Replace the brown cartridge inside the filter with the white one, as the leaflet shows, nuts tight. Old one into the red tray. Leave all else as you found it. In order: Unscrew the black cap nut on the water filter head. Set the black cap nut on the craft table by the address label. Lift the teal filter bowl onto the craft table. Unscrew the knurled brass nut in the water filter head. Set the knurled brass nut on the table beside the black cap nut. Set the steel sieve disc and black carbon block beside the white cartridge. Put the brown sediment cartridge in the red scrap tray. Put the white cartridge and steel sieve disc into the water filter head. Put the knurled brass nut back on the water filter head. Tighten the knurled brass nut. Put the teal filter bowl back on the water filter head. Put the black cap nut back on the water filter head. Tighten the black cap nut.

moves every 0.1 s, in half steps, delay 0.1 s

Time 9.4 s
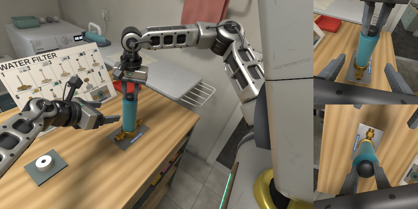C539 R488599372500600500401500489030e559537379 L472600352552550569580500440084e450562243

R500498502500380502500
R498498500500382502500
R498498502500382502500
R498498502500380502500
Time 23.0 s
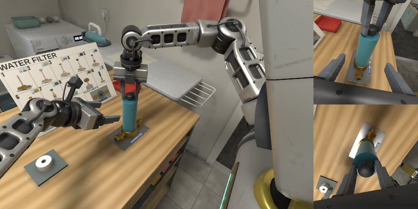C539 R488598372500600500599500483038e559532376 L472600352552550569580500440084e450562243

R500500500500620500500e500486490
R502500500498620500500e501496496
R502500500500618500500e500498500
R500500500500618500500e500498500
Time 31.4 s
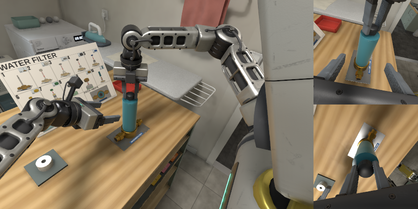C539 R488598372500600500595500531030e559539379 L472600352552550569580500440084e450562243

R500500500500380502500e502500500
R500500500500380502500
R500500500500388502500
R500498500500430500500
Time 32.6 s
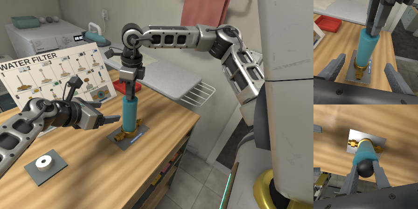C539 R488595372500600500516500599030e560539380 L472600352552550569580500440084e450562243

R500458500e499490496
R500474500
hold
R500500500
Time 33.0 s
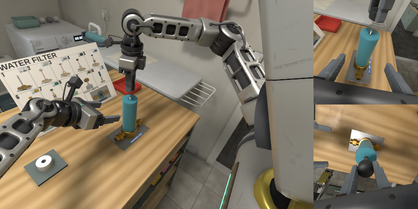C539 R488587372500600500516500599030e560536379 L472600352552550569580500440084e450562243

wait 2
R502498502
R506496511500506500500
R514490525500512500500
R522486536500518500500
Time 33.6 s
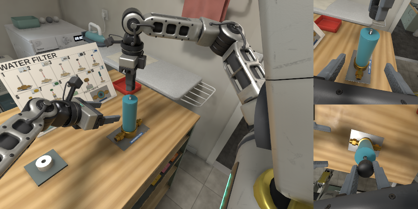C539 R489586373500600500519500598030e561536379 L472600352552550569580500440084e450562243

R528480546500522500500e528486501
R537476555500528500500e535482500
R545472563500534500500e540484501
R557470569500540498500e547486500
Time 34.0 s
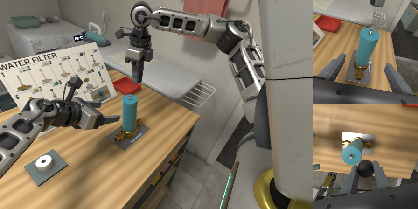C539 R495582384499600500537500593030e569533379 L472600352552550569580500440084e450562243

R568466575500544498500e551486499
R577466577502548500500e555486498
R587468579502552500500e560488497
R596472576500556500500e562490495
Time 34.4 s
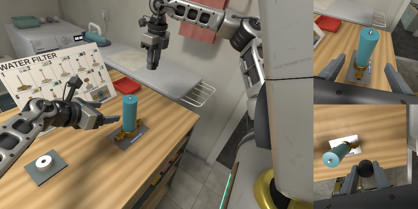C539 R511575401499600500566500575030e581530379 L472600352552550569580500440084e450562243

R604478574500560498500e564494493
R611488569500562498500e567500492
R617498562500562498500e569508492
R616510554500562498500e569514492
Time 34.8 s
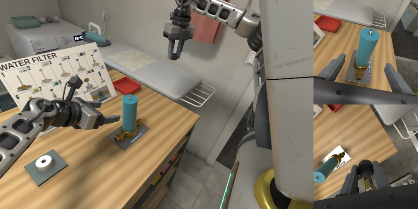C539 R534571416500600500592500538030e595531378 L472600352552550569580500440084e450562243

R612524545500562500500e570522492
R603540535500562498500e569532492
R593554527500560498500e564542495
R576568518500556498500e560554497
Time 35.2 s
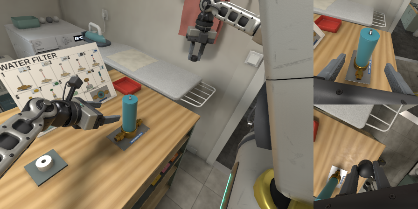C539 R557577425500600500600500493030e610538376 L472600352552550569580500440084e450562243

R557578510500552498500e550572503
R536582503500546498500e539592509
R515572497500536500500e522602514
R499554494500526500500e506592513
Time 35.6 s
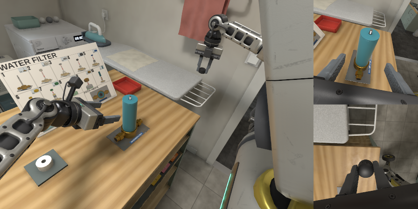C539 R568594427500600500590500457030e619557378 L472600352552550569580500440084e450562243

R497532493500516498500e498558510
R497518495500508498500e497530506
R494514497500506500500e499510504
R491524494500508500500e502502500
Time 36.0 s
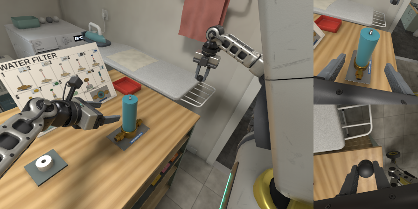C539 R567600426500600500585500447030e619565379 L472600352552550569580500440084e450562243

R485532493500512500500e502502500
R475538489500514502500
R466540488500514502500e493518507
R458542484500514500500
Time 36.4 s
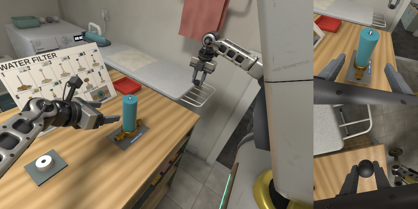C539 R563608424500600500580500440030e618567380 L472600352552550569580500440084e450562243

R452538483500514500500e473544513
R448532482500512500500e475518514
R448520482500510500500e477496514
R449516480500508500500e473496513
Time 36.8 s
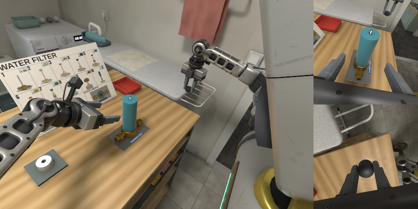C539 R554615421500600500574500433030e613573382 L472600352552550569580500440084e450562243

R452512483500506500500e474500511
R456508486500504502500e472506511
R462504487500504502500e474506509
R466502488500504500500e476504508
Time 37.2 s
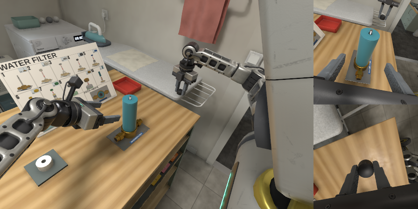C539 R543618417500600500570500429030e606574385 L472600352552550569580500440084e450562243

R469500490500504500500e481498507
R475498493e485494505
R481498494500502500500
R489498496
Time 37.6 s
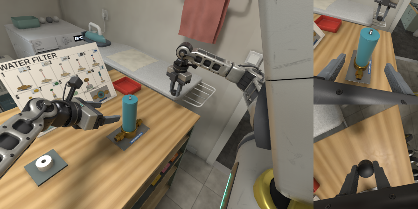C539 R537618415500600500569500427030e602573386 L472600352552550569580500440084e450562243

R492500497
hold
hold
hold
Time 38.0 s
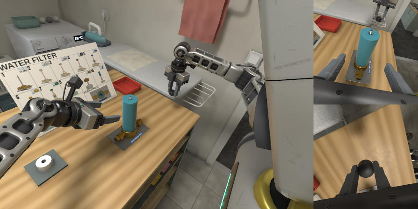C539 R535618414500600500568500427030e601573386 L472600352552550569580500440084e450562243

R497512504500498500500 L514502515
R493530507500494500500 L527506531
R485560514500490500500 L538510548
R480582519500486500500 L543512557
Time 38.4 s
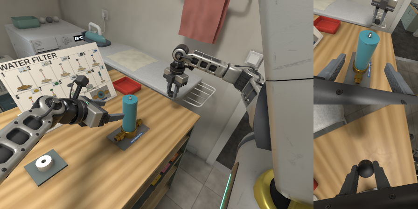C539 R534624416500600500571500430030e599575387 L477601358552550569580500440084e452563249

R481588517500486500500 L541518554
R485580514502490500500 L536522547
R491568506502494500500 L531526540
R496554501 L530528538
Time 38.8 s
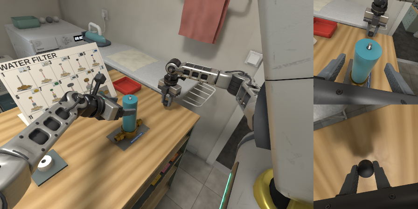C539 R530642419500600500577500436030e594581387 L485606369552550569580500440084e457566260

R500536500 L525524533
R500520500 L520518526
R500510500 L511510516
R500504500500500500520 L507506507500500500460
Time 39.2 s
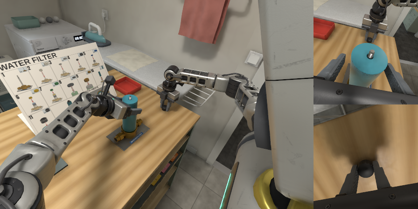C539 R530647419500600500577500436030e594582387 L490610375552550569580500440084e461569266

L502502502500500500460
L500500500500500500460
L500500500500500500490
L500496500500500500490
L500476500500500500490
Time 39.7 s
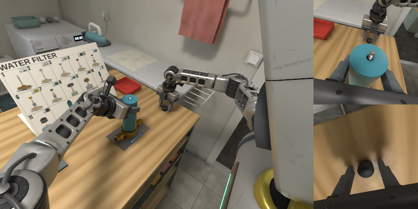C539 R530648419500600500577500436050e594583387 L490610375552550569580500440058e461569266

L500450500
R500500500 L500424500
L500408500e503438496
L500402500
